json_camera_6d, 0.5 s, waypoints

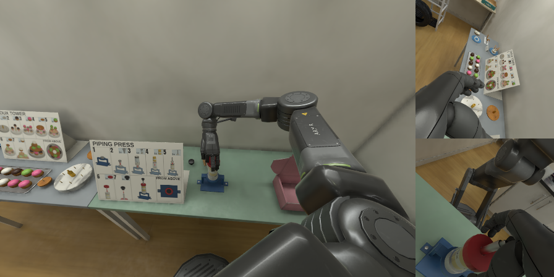R 26 100 623, 0 74 67, 7 67 -74, 68, tips 15 5 124, 24 88 125, 7 89 125, -10 40 66, -22 39 59. L -502 -42 257, -7 -29 96, 96 -29 -2, 96, tips 15 12 123, 21 -106 124, 4 -106 125, -13 -107 122, -28 -104 102. Base. Head -28 42. Camera 684, 0 -74 -67
{"right": {"position": [0.026, 0.100, 0.623], "rotation": [0.997, -0.045, 0.057, 0.073, 0.667, -0.742], "gripper": 0.068, "thumb": [0.015, 0.005, 0.124], "index": [0.024, 0.088, 0.125], "middle": [0.007, 0.089, 0.125], "ring": [-0.010, 0.040, 0.066], "little": [-0.022, 0.039, 0.059]}, "left": {"position": [-0.502, -0.042, 0.257], "rotation": [-0.284, -0.913, -0.292, 0.956, -0.291, -0.020], "gripper": 0.096, "thumb": [0.015, 0.012, 0.123], "index": [0.021, -0.106, 0.124], "middle": [0.004, -0.106, 0.125], "ring": [-0.013, -0.107, 0.122], "little": [-0.028, -0.104, 0.102]}, "base": [0.000, 0.000, 0.000], "head": [-0.489, 0.732]}

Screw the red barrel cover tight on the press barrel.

{"right": {"position": [0.025, 0.100, 0.624], "rotation": [0.686, -0.487, 0.540, 0.727, 0.460, -0.509], "gripper": 0.053, "thumb": [0.015, 0.014, 0.124], "index": [0.024, 0.079, 0.125], "middle": [0.006, 0.080, 0.125], "ring": [-0.010, 0.040, 0.066], "little": [-0.021, 0.040, 0.059]}, "left": {"position": [-0.503, -0.042, 0.256], "rotation": [-0.283, -0.913, -0.293, 0.957, -0.290, -0.020], "gripper": 0.096, "thumb": [0.015, 0.012, 0.123], "index": [0.021, -0.106, 0.124], "middle": [0.004, -0.106, 0.125], "ring": [-0.013, -0.107, 0.122], "little": [-0.028, -0.104, 0.102]}, "base": [0.000, 0.000, 0.000], "head": [-0.490, 0.732]}
